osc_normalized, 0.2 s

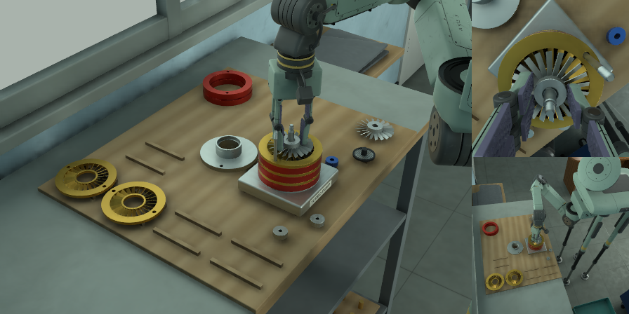R 515 76 130, 0 0 -100, -71 -71 0, 35. Base. Camera 23 911 780, 48 -65 -59, -81 -59 -1

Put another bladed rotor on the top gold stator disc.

[0.000, 0.000, 0.000, 0.000, 0.000, 0.000, 0.30, 0.000, 0.000, 0.000]
